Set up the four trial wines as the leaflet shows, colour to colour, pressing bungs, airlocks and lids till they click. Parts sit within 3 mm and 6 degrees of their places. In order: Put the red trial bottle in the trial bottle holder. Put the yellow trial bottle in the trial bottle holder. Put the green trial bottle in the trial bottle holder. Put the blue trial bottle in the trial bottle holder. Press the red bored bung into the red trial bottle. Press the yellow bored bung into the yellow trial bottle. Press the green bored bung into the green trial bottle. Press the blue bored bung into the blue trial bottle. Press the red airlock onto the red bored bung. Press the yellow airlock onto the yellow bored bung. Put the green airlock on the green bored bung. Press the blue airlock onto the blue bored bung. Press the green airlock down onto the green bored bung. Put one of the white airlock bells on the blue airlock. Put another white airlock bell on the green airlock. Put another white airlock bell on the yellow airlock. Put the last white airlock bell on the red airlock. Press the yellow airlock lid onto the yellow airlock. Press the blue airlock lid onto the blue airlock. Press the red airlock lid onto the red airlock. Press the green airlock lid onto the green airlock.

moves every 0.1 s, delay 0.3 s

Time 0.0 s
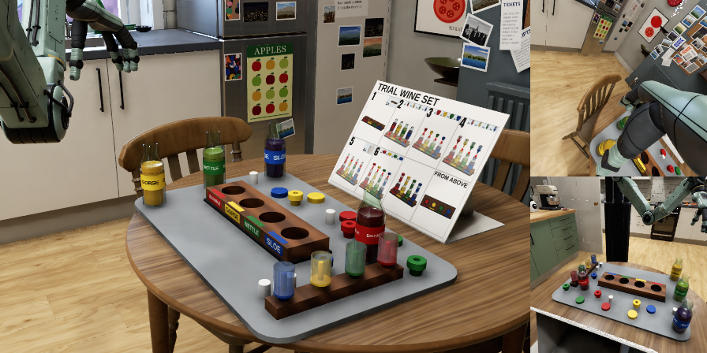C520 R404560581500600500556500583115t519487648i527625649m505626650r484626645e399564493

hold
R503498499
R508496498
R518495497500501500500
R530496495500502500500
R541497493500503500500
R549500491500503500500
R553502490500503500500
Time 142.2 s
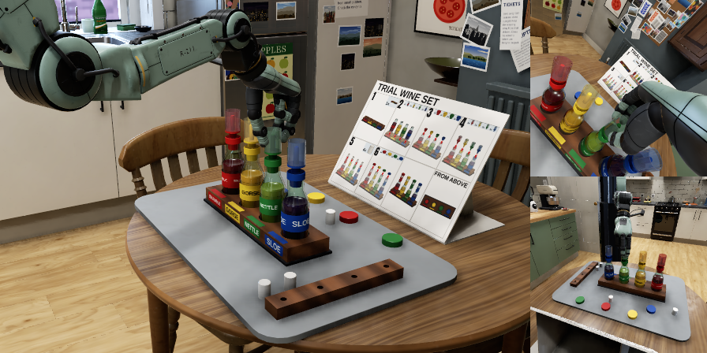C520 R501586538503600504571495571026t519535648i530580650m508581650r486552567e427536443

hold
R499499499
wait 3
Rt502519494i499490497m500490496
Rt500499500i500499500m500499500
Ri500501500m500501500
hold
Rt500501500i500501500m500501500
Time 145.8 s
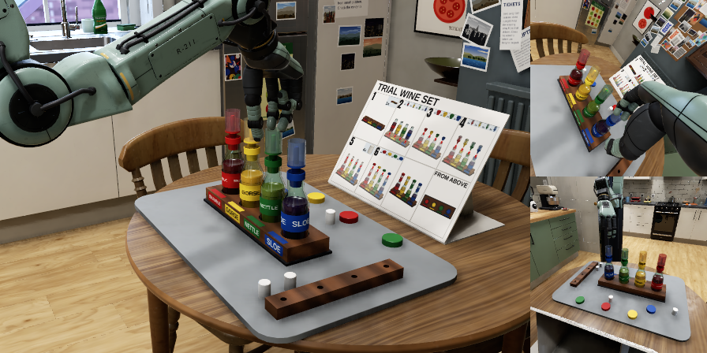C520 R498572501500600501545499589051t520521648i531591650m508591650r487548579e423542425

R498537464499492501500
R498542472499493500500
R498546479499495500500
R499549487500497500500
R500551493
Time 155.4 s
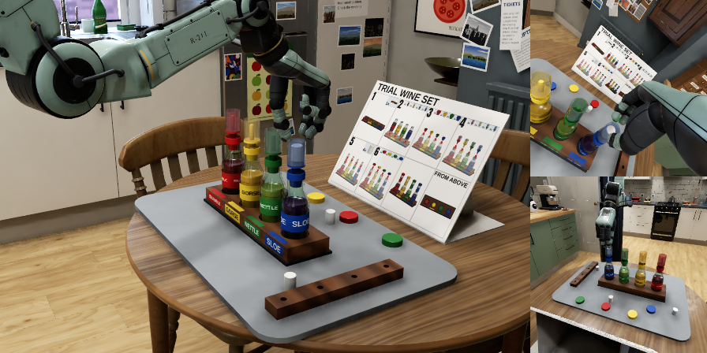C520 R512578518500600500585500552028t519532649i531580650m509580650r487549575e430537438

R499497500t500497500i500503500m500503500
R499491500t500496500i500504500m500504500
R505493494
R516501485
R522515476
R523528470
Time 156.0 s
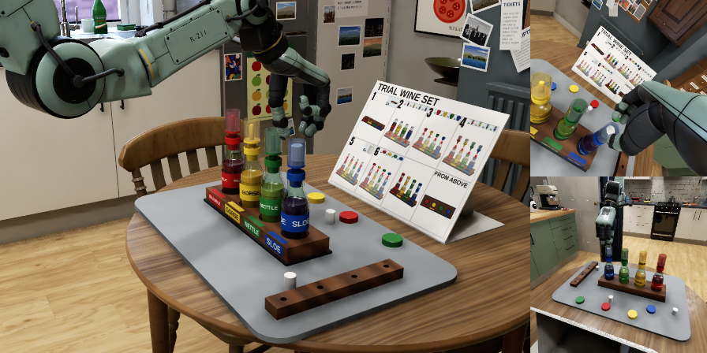C520 R512576518500600500585500552033t519530649i531582650m509582650r487548580e430537438

R515538466
R503541466500500500500
R491542466
R484542467
R481541468
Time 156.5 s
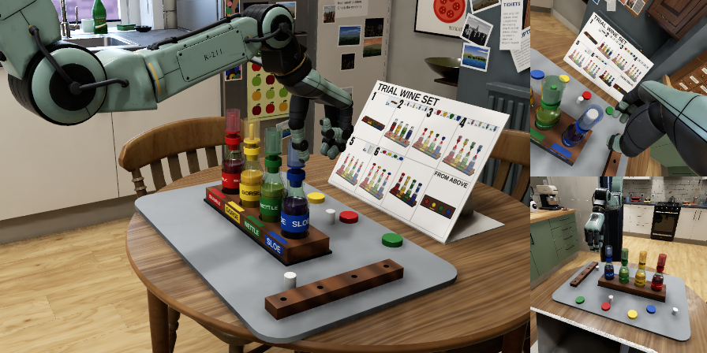C520 R522586505500600500585500553036t519528649i531584650m509584650r487548580e431538432

R480541469
R481539471
R483536474
R487530481
R493520492
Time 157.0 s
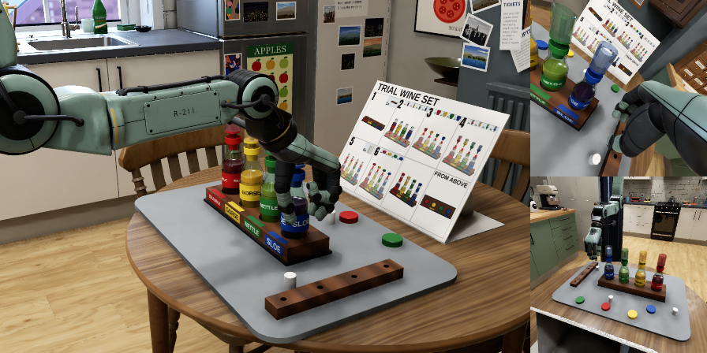C520 R513611485500600500585500553036t519528649i531584650m509584650r487548580e417544418

R499511498
R501505500
hold
hold
hold
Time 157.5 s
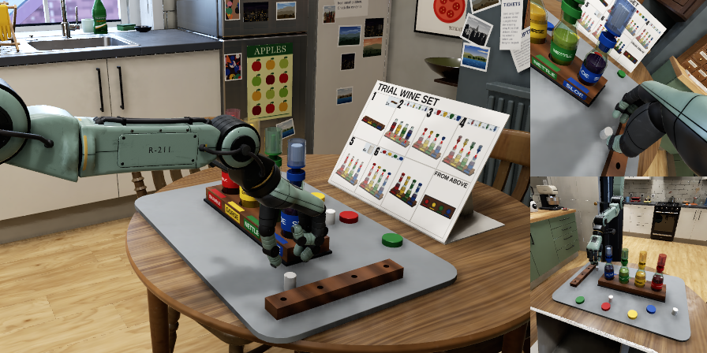C520 R508623479500600500585500553036t519528649i531584650m509584650r487548580e414545416

R499505500t500501500i500498500
R500512501t501505499i499496499m500498499r500500499
R500516501t500502500i500497500m500498500r500500501
R500517500m500499500r500500501
R499514499t500503500i500498500m500498500r500500499
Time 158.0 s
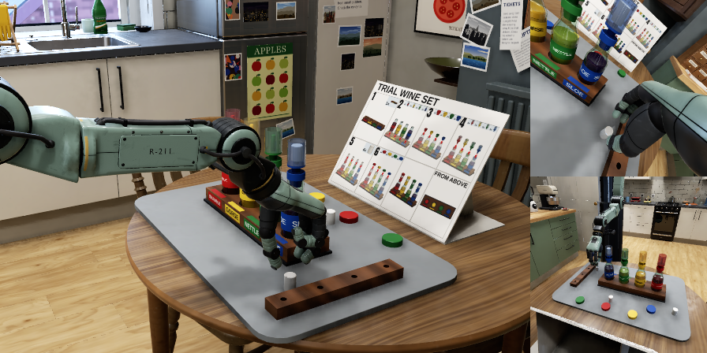C520 R508624479500600500585500553036t519529649i531583650m509584650r487548580e414545416

R499508499t500500501i500500499m500499500r500500499
R500503500i500501500
Rt500499500i500501500r500500501
hold
hold
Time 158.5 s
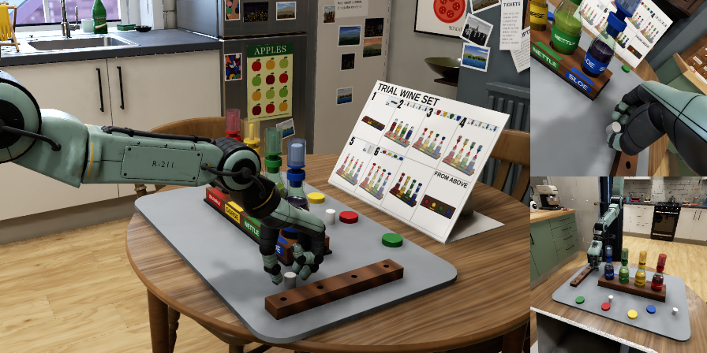C520 R508632479500600500585500553029t520533648i531579650m508581650r487548579e416544417

Rt500505500i500497500m500497500
Ri500495500m500495500
hold
Rt500504500i500495500m500495500
Rt500504500i500495500m500495500
Rt500504500i500495500m500495500
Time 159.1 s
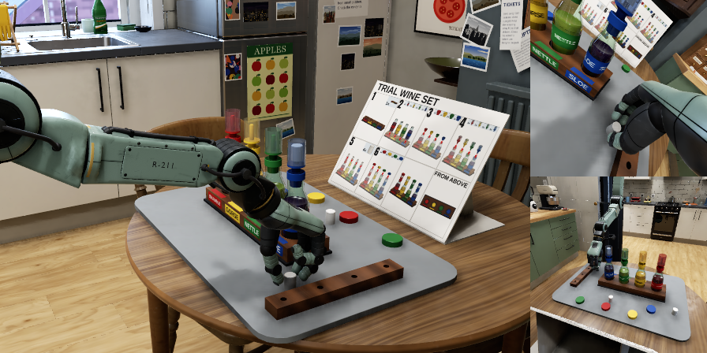C520 R508632479500600500585500553023t520536649i531577650m508578650r487548580e416544418

Rt500499500i500495500m500498500
Rt500502499i500499499
Rt500506498i499499499m499498499r500500498
R500501500t501511497i499498499m499496498r500500496
R500498500t501508498m500497498
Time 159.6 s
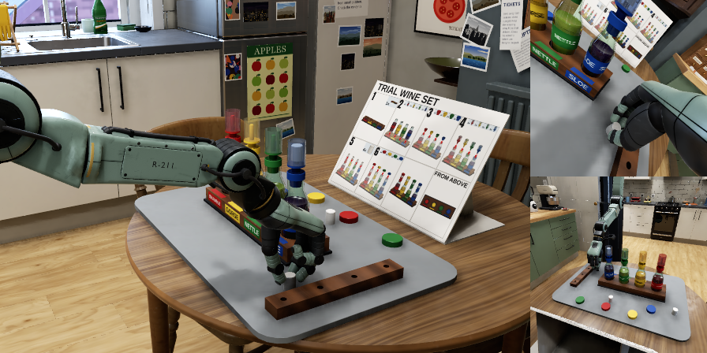C520 R508632479500600500585500553016t520537649i531571650m509573650r487548580e416544418

R500492500r500500496
R500482500t500506499m500497499r500500497
R500471500r500500497
R500462500r500501497
R500454500t500508498i499496499m500496499r500501497
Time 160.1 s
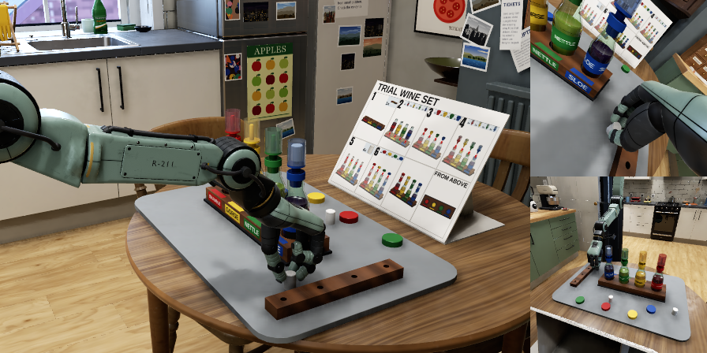C520 R508630479500600500585500553014t520540648i531572650m508573649r487548576e416544417

R500449500t501509497m500495498r500501497
R500448501r500501497
R500448502r500501497
R500448505500501500500i500495498r500501498
R500449511500503501500r500501498
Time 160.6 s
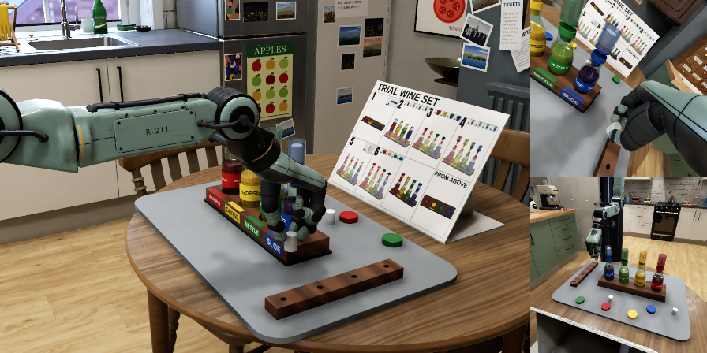C520 R508609479500600500585500552013t519540648i530572650m508573650r487550571e411545415

R499452519499505501500
R497458528499507501500
R496465538500509500500
R495475545500511500500
R494484549500512501500
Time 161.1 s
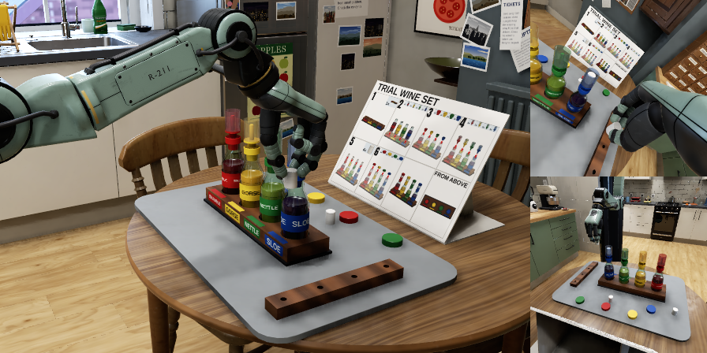C520 R508581483500600500587500549013t520540648i531571649m508573650r487551567e414545418

R494491551500513501500
R494495552500513500500
R494497553500513500500
R494497552500513500500
R494498548500512499500
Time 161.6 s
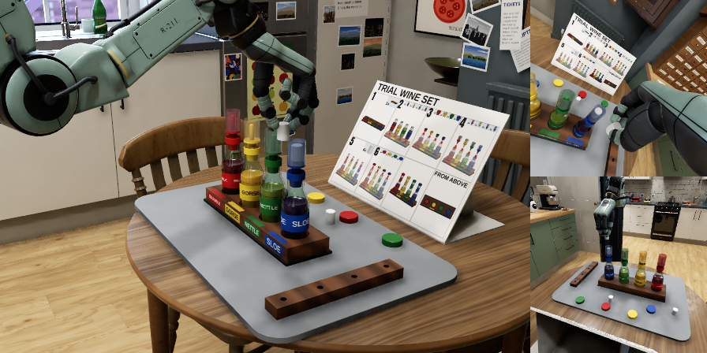C520 R505569510500600500596500526013t520540648i531571649m508573650r487551567e424538438

R494500542500510499500
R496503530500507500500
R498508514
R499508502
R500504498501500500500
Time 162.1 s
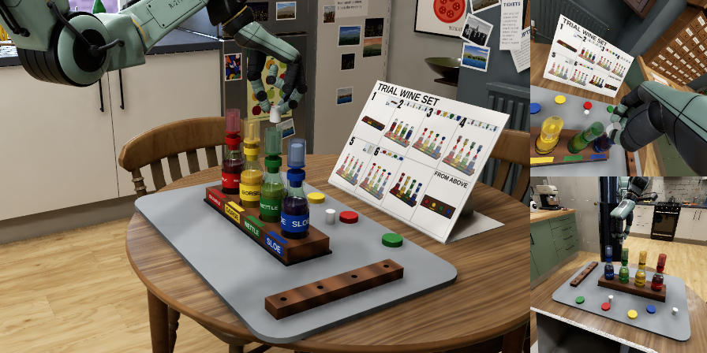C520 R502568534500600499600500506013t520540648i531571649m508573650r487551567e428529456

hold
hold
hold
R499503501
R499506501
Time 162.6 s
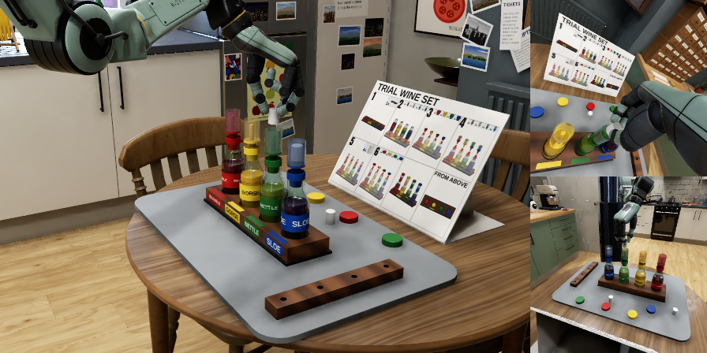C520 R501571538500600500600500503013t520540648i531571649m508573650r487551567e429527459

R499510500
R500512500
R500511500
R500508500
R500505500
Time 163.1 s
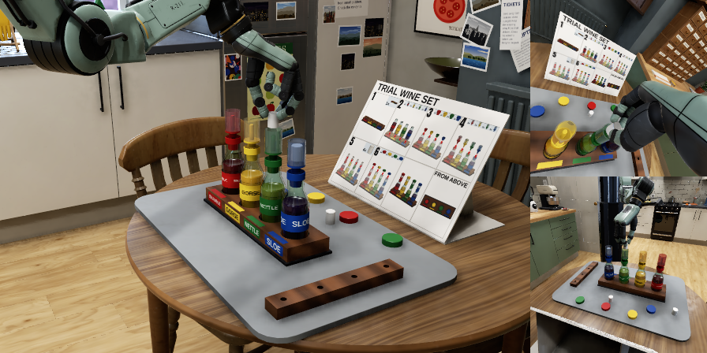C520 R501573538500600500600500503013t520540648i531571649m508573650r487551567e429527459

R500503500
hold
hold
hold
R500500499
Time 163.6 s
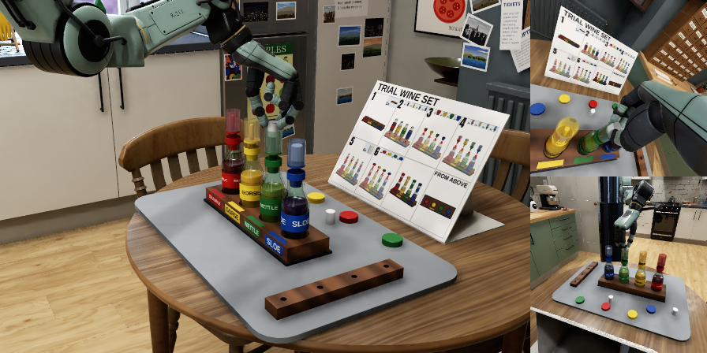C520 R501578538500600500600500503013t520540648i531571649m508573650r487551567e428527459

hold
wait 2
Rt500504499i499498499m500497499
Rt500499500i500499500m500499500
Ri500501500m500501500
hold
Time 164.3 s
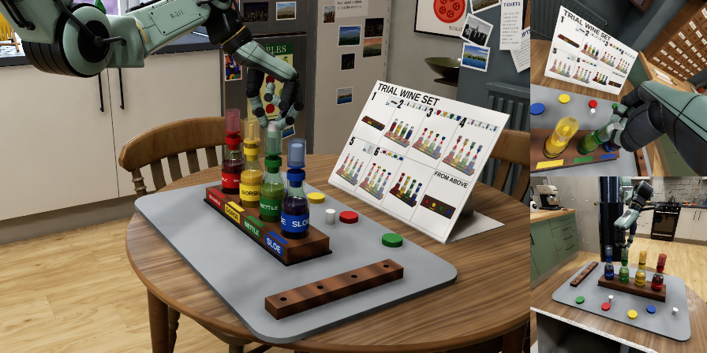C520 R501578538500600500600500503013t520540648i531571649m508573650r487551567e428528458

Rt500500499i500502500m500502500
Rt500499500
Rt500495500i500506500m500506500r500500501
Ri500506500r500498506
Rm500504500
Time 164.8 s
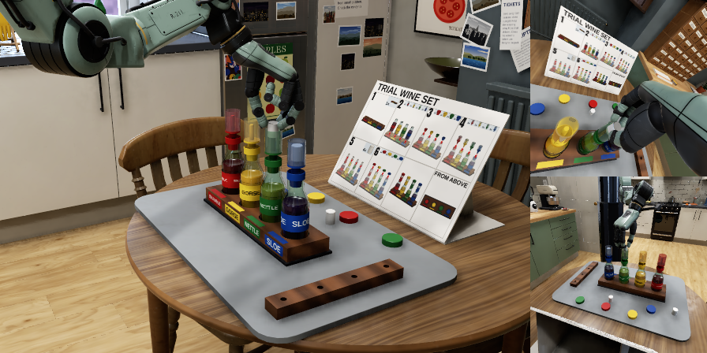C520 R501578538500600500600500503017t519538648i531573650m508575650r487551567e428528458

Rr500499506
Rr500499507
Rr500499506
hold
Rr500500502
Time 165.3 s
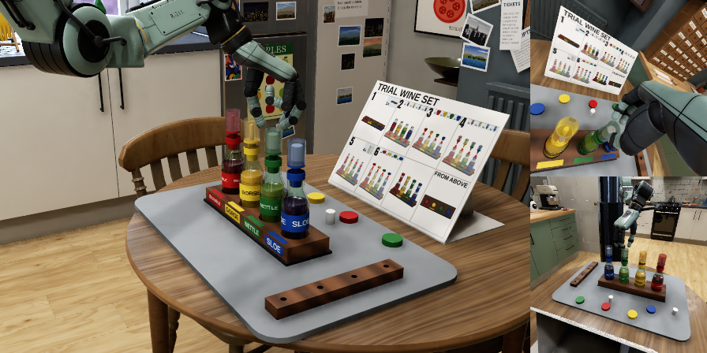C520 R501578538500600500600500503027t519533648i531579650m508580650r487549575e428528458

hold
R500497500t500495501i499505501m500504500
R500493500
R500486500i500504500
R500478500
R500477500
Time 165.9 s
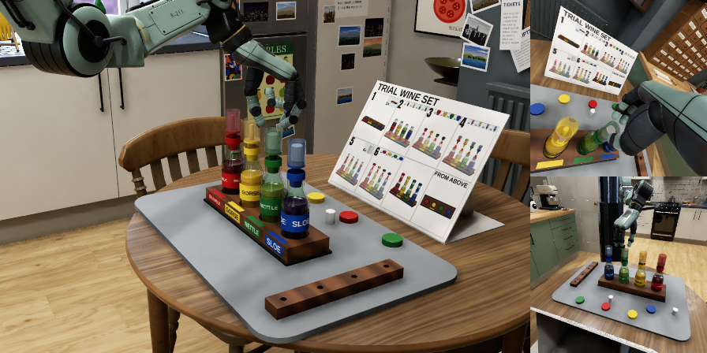C520 R501576538500600500600500503034t519530649i531583650m508583650r487548580e428528458

R500484500
R500493500
R500498500
hold
hold
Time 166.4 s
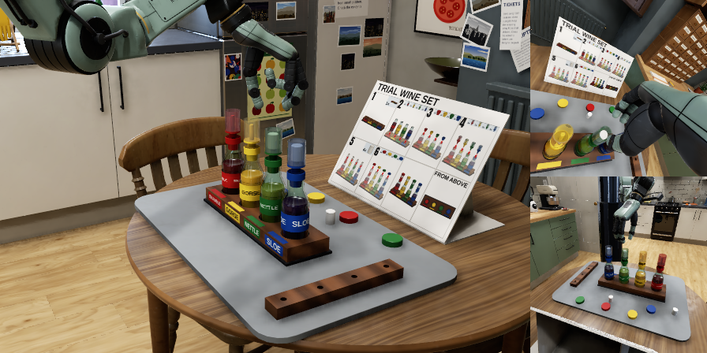C520 R501567538500600500600500503036t519529649i531584650m508584650r487548580e429527459

B502500500
B509500500
B519500500
B529500500
B538500500
B545500500
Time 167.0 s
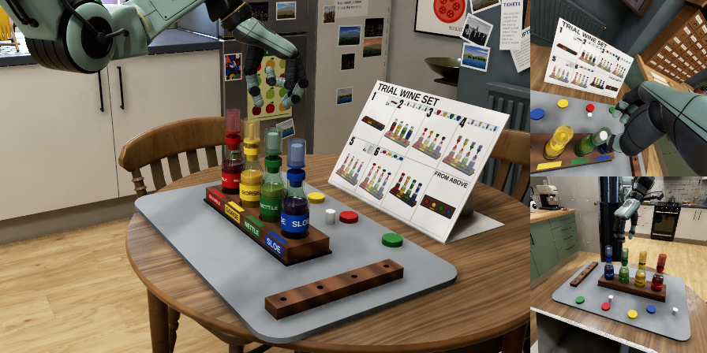C520 R501567539500600500600500503036t519529649i531584650m508584650r487548580e429527461

B551500500
B555500500
B558500500
B560500500
B559500500
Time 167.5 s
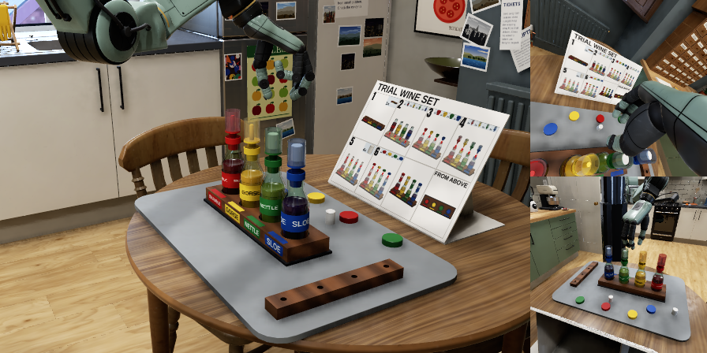C520 R507567563500600500600500503036t519529649i531584650m508584650r487548580e436527488

B556500500
B552500500
B546500499
B539500499
B531500500
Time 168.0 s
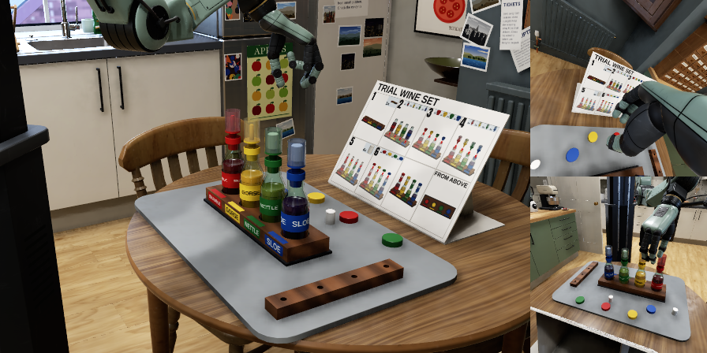C520 R514568592500600499600500503036t519529649i531584650m508584650r487548580e442527513

B521500500
B511500500
hold
hold
hold
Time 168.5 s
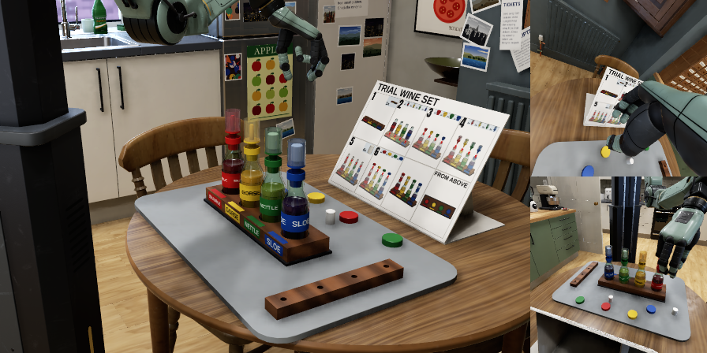C520 R519568611500600499600500503036t519529649i531584650m508584650r487548580e446527532

hold
hold
hold
hold
hold
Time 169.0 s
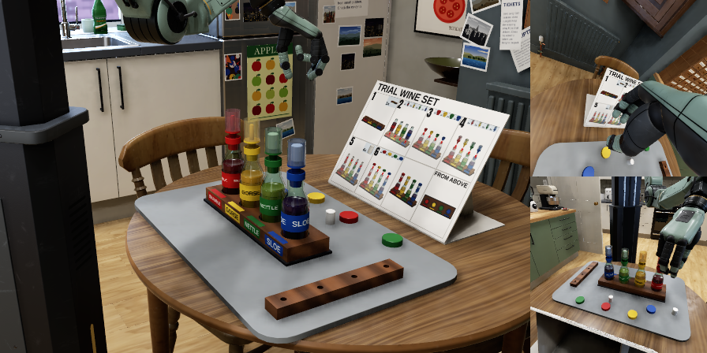C520 R519567611500600500600500503036t519529649i531584650m508584650r487548580e447527533

R501500495500502500500
R503503490500505500500
R505512480500509500500
R507521471500512500500
R509529464500514500500
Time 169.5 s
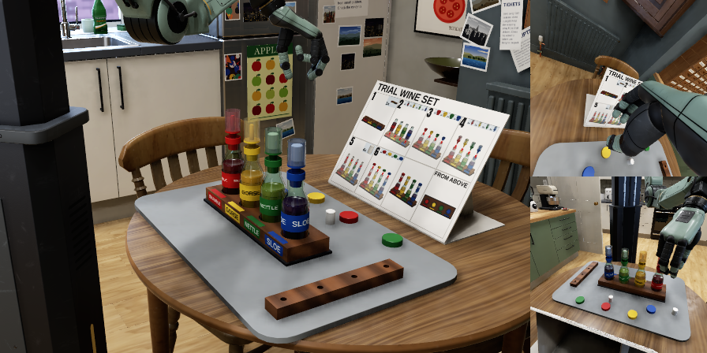C520 R519567610500600500600500501036t519529649i531584650m508584650r487548580e447527532

R510534460500516500500
R510536459500517499500
R510537460500517499500
R510537460500517500500
R510536460499517500500
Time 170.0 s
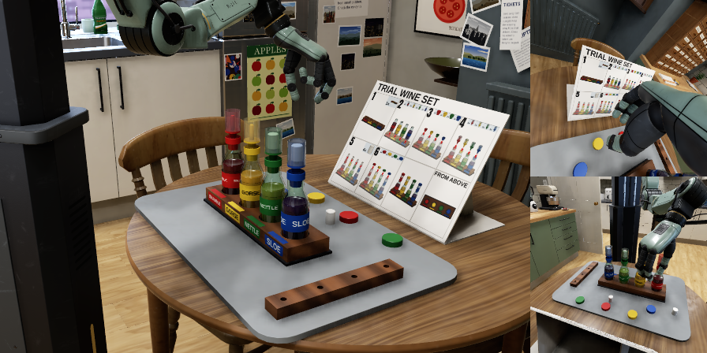C520 R524582592500600500597500475036t519529649i531584650m508584650r487548580e445533523

R510536459499516500500
R510536460500516500500
R509537460500517500500
R509536461499516500500
R509533465499514499500
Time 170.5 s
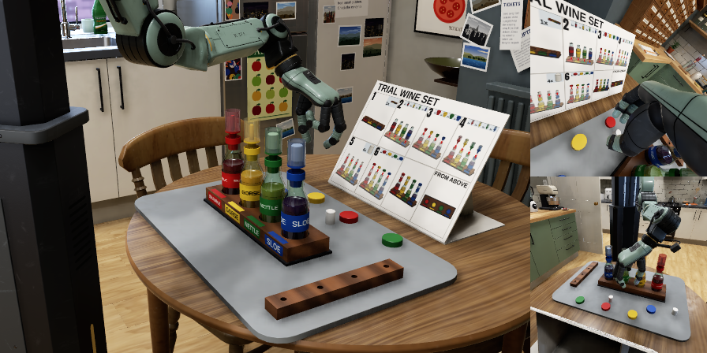C520 R529600572500600500586500449036t519528649i531584650m508584650r487548580e446535517

R507529471500512499500
R504522483500507500500
R501514494
R499507499
hold
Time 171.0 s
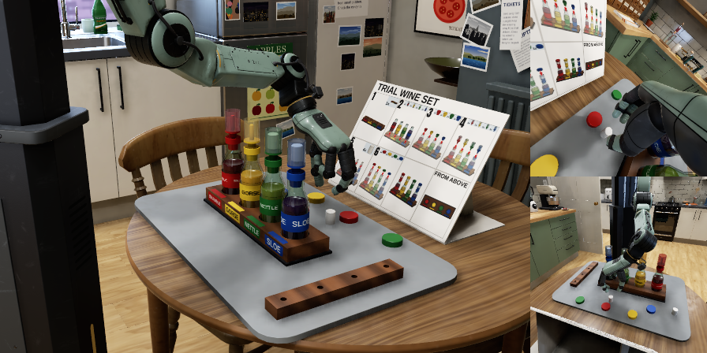C520 R534621551500600501567501426036t519528649i531584650m508584650r487548580e452534515

hold
hold
R500506500500501500500t500503500i500499500m500498500
R501513500t500504499m500499500
R501517500t501508498i499498499m500497499r500500499
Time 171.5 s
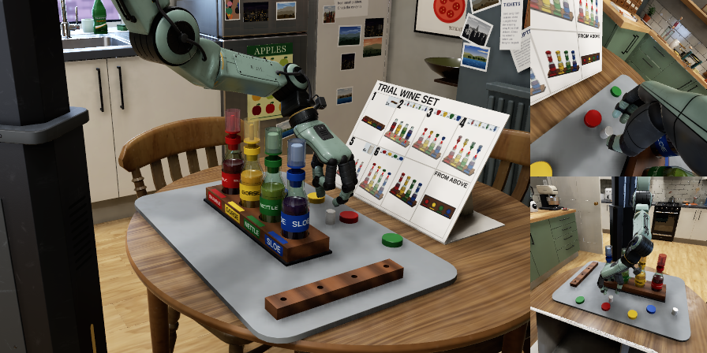C520 R534623550500600500567500425036t519528649i531584650m508584650r487548580e453533515

R500518500t500501500i500498500m500498500r500500501
R500513500t500502500i500499500r500500499
R500508500t500504499i500498500m500498499r500500498
Rt500498500i500499500m500499500r500499500
R499501500m500500501r500500501
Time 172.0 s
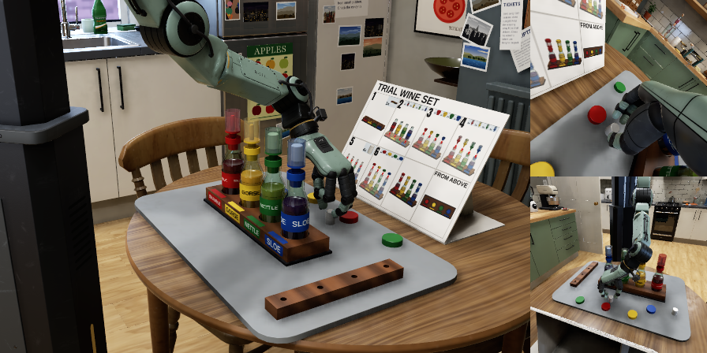C520 R534631550500600500566500425029t520534648i531582649m508581650r487548580e457530519

Rm500501501
hold
Rt500501500i500499500m500497499
Rt500504500i500496500m500494499
Rm500495500
Rt500504500i500496500m500496500
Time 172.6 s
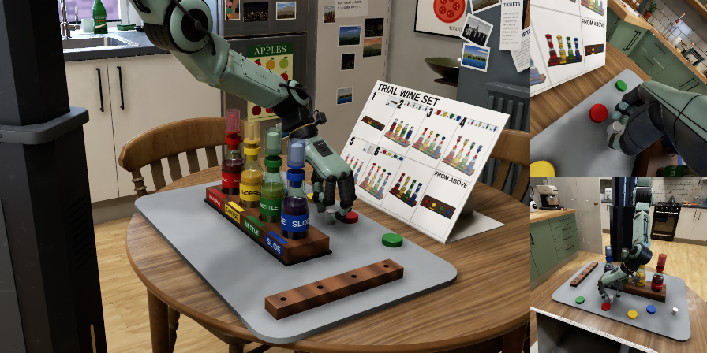C520 R534632550500600500566500425030t519531648i531581650m508581650r487548580e458528520

Rt500503500i500496500m500496500
Rt500503500i500496500m500495500
Rt500503500i500496500m500495500
Rt500501500i500496500m500499500
Rt500499500i500496500m500501500
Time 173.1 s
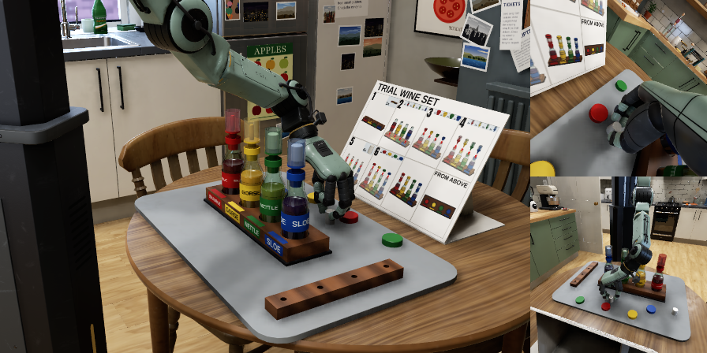C520 R534632550500600500566500425019t520537648i531575650m508573650r487548580e458528520

Ri500496500
Rt500502500i499500500m500498500
Rt500508499i499499500m500496499r500500498
R500499500t501508498i499500499r500500496
R500494500t500506499
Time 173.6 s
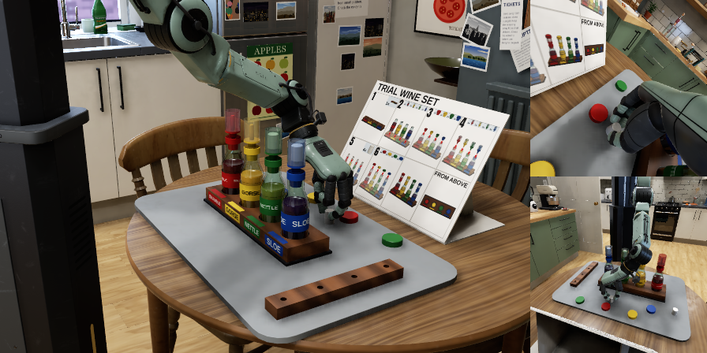C520 R534632550500600500566500425016t519536649i531570650m508572650r487548580e458528520

R500487500i500497499r500500496
R500478500t500506498m500496498r500500497
R500471500t500507498r500500497
R500465500t500509498i499496499r500501497
R499459500500499500500t501509497m499495498r500501497
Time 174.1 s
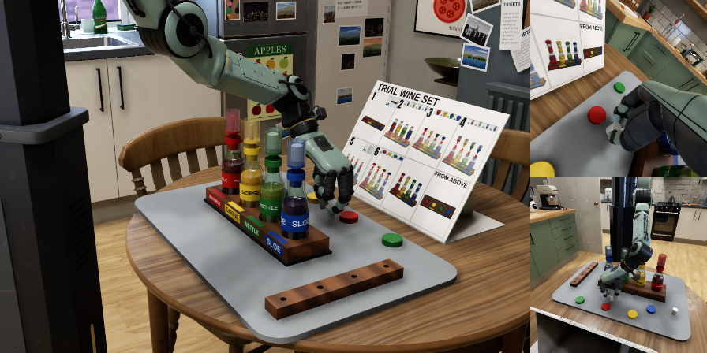C520 R534627550500600500566500425014t520538649i531571650m508571650r487549574e455532517

R498455500r500501497
R495453501499497500500r500501497
R491451502499495500500
R484453502499491500500
R479456503500487500500t500508498r500502498
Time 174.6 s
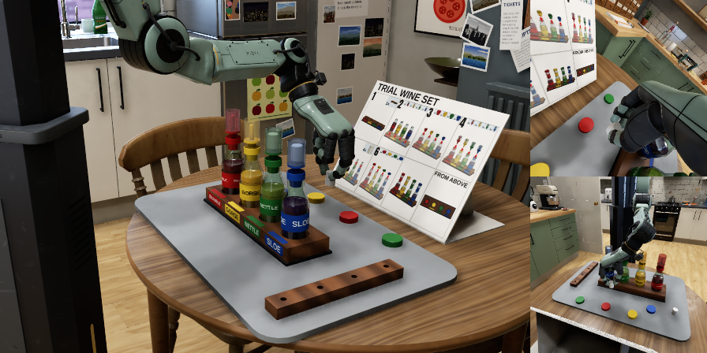C520 R533604551500600500568500427013t520539648i530571650m508571650r487550570e447537510

R473462505500485501500
R469469506499483501500
R468476506499482500500
R468481505500481500500
R467484505500481501500
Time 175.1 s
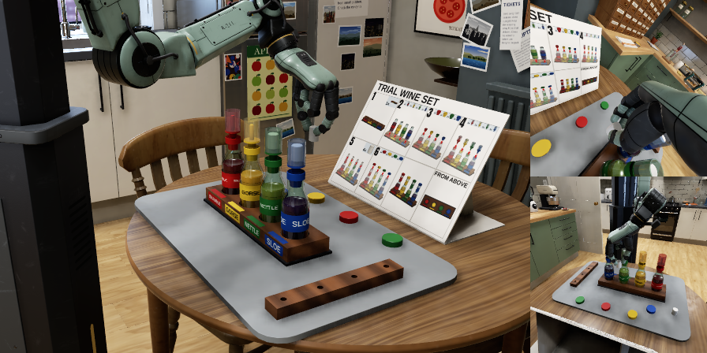C520 R520581553500600500584500445013t520539648i530571650m508571650r487552567e436542503

R467486506500481501500
R468488506500481501500
R468488506500481501500
R469489506500482500500
R472492505500484500500
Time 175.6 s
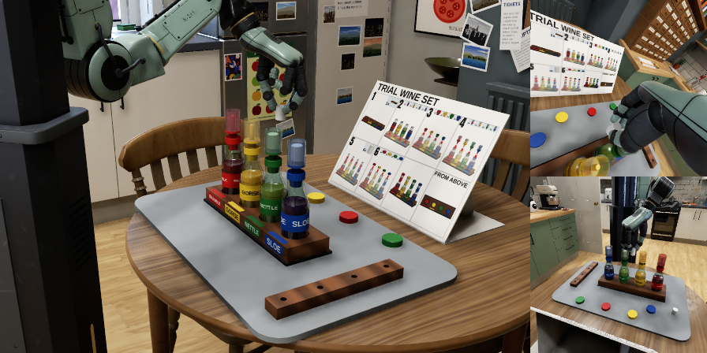C520 R504573555501600500597500474013t520539648i530571650m508571650r487552567e427545494

R481499503500489501500
R491506502500495501500
R498508501
hold
R500501500
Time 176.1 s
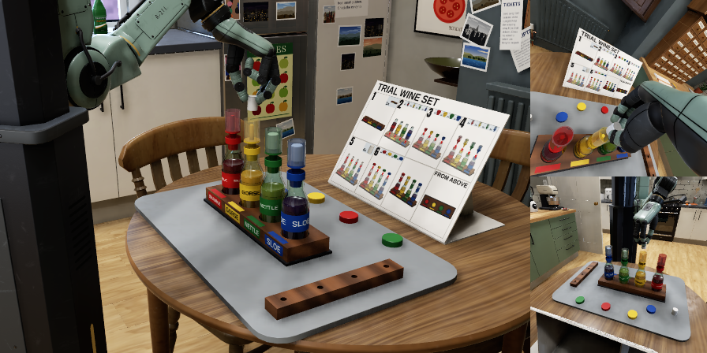C520 R490570557501600500600499502013t520539648i530571650m508571650r487552567e419546485

Rt499508498i499495498
hold
R500502499
R500505499
R500507499
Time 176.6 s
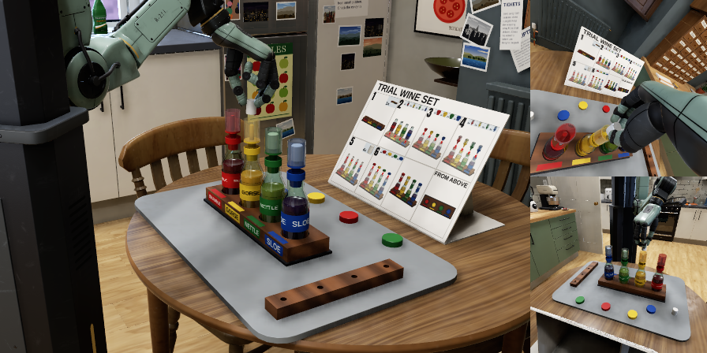C520 R490571558500600500600500502013t519538648i530570650m508571650r487552567e419546484

R500509500
R500510500
R500510500
R500507500
R500504500
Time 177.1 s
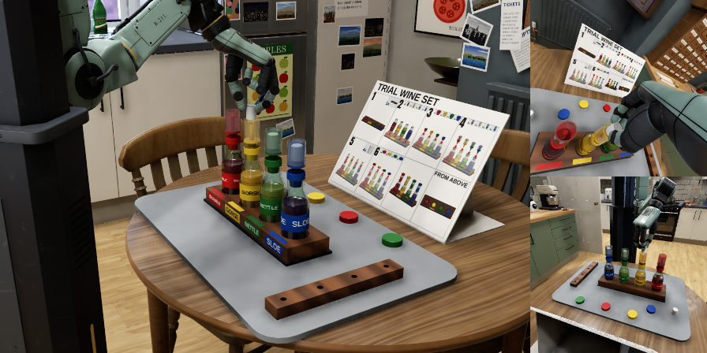C520 R490575557500600500600500502013t519538648i530570649m508571650r487552567e418546483

hold
hold
Ri500497499m500496498
Rt500504499i500498499m500498499
Rt500499500i499500500m500500501
Ri500501500m500501500
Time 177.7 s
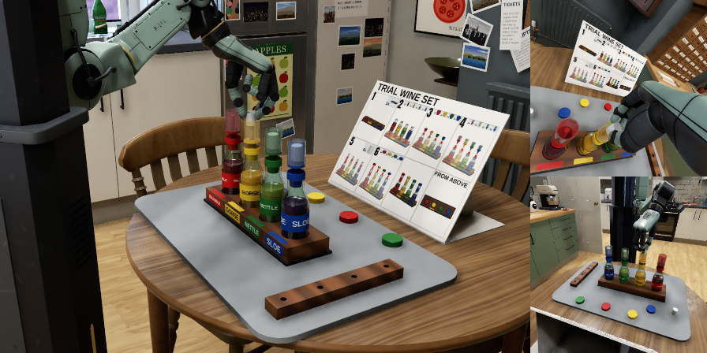C520 R490577557500600500600500502013t519538648i530570649m508571650r487552567e418546482

Rt500499500i500501500
Ri500501500m500501499
Rt500499500i500502500m500502500
Rt500495500i500506500m500506500r500499501
Ri500507500m500507500r500498506
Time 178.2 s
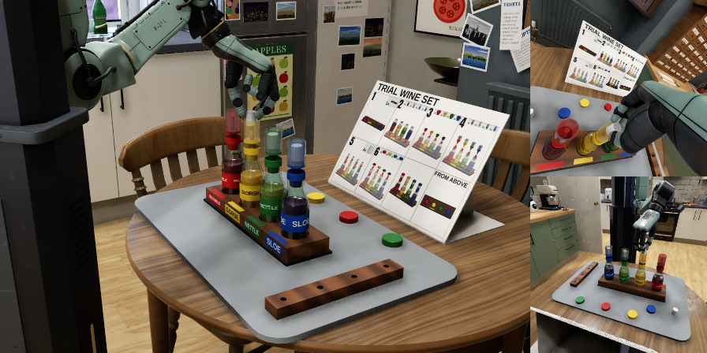C520 R490577557500600500600500502016t519536648i530571650m508572650r487552567e418546482

Rt501496500r500496508
Rt501500500r500498509
Rr500499506
Rr500500504
Rr500500503
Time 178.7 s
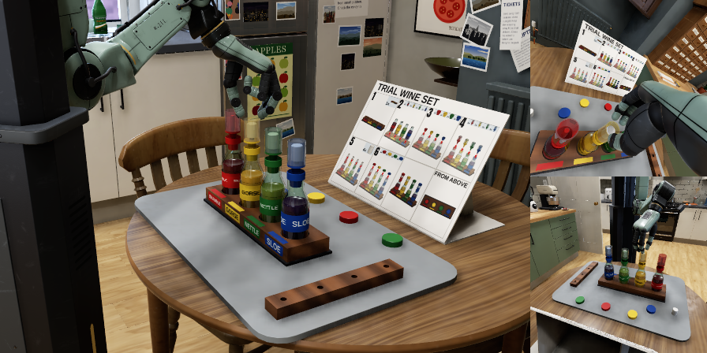C520 R490577557500600500600500502029t519532648i530579650m508579650r487549574e418546482

hold
Rt500499500i501502500m500501500
R500497500t500496500i501504500m500504500
R500492500
R500488508500498500500
R500487520500496500500
